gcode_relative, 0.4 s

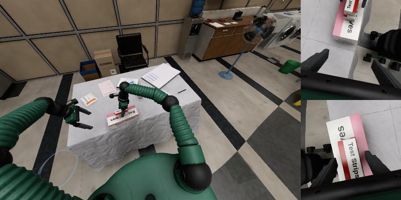R 597 51 138, -2 31 -95, 100 7 0, 71. L 548 261 216, 3 -36 -93, -100 -8 0, 110. Base. Camera 105 -24 848, 58 -21 -79, -34 -94 0

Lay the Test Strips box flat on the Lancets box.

T1 G91 G1 X-4.5 Y-27.2 Z45.6 A-0.1 B0.1 C0.5 S110.0
